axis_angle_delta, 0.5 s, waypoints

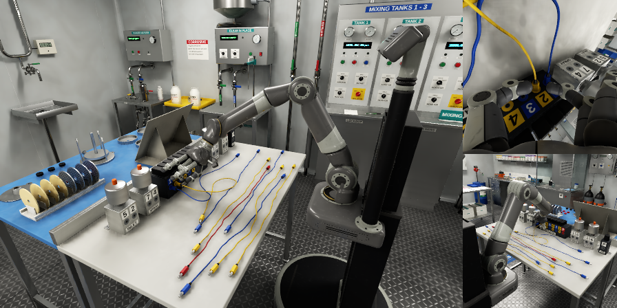R 691 256 72, 33 57 -75, 3 79 61, 24, tips 0 -26 158, 30 123 159, 0 22 160, -30 124 157. Base. Camera 47 1048 668, 41 -81 -42, -89 -45 -2

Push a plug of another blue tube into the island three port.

position: -3.7 1.0 5.5; rotation: -0.27 -0.32 0.91 19.5; gripper: 2.5; thumb: 0.0 0.1 0.0; index: 0.0 0.3 -0.3; middle: 0.0 0.0 0.0; ring: 0.0 0.1 -0.1
